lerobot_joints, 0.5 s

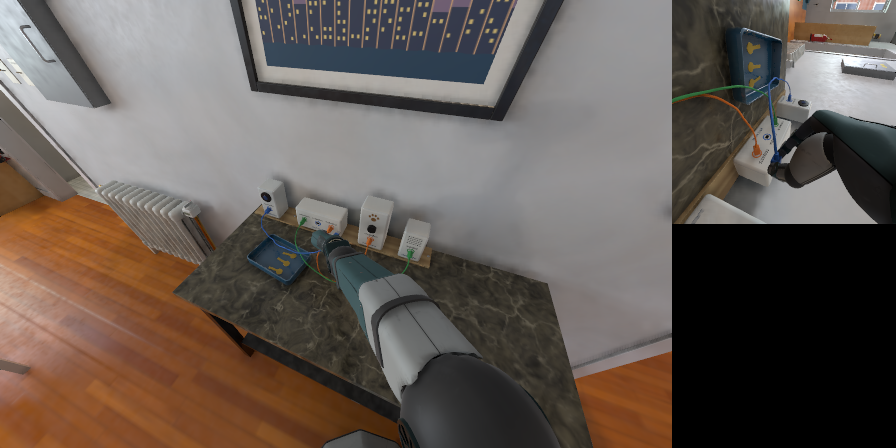R joints -90 37 93 -11 -67, 79 725 145, 55 60 -59, -74 67 0, 2, tips 17 34 124, 17 58 125, 7 45 63. Torso joints 504. Base. Head 75 45. Camera -39 252 698, 18 68 -71, 97 -26 0
{"j1.pos": -90.5, "j2.pos": 36.9, "j3.pos": 92.5, "j4.pos": -11.4, "j5.pos": -66.5, "grip.pos": 3, "thumb_x.pos": 16.9, "thumb_y.pos": 33.8, "thumb_z.pos": 124.0, "index_x.pos": 16.7, "index_y.pos": 57.9, "index_z.pos": 125.4, "middle_x.pos": 6.6, "middle_y.pos": 44.6, "middle_z.pos": 63.0, "t1.pos": 503.9, "forward.pos": 0.0, "left.pos": 0.0, "turn_left.pos": 0.0, "pan.pos": 74.9, "tilt.pos": 45.1}

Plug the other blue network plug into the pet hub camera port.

{"j1.pos": -90.5, "j2.pos": 36.1, "j3.pos": 92.3, "j4.pos": -10.4, "j5.pos": -66.5, "grip.pos": 0, "thumb_x.pos": 17.9, "thumb_y.pos": 50.7, "thumb_z.pos": 118.0, "index_x.pos": 19.1, "index_y.pos": 40.8, "index_z.pos": 119.0, "middle_x.pos": 6.6, "middle_y.pos": 44.7, "middle_z.pos": 62.9, "t1.pos": 474.3, "forward.pos": 0.0, "left.pos": 0.0, "turn_left.pos": 0.0, "pan.pos": 74.9, "tilt.pos": 45.1}
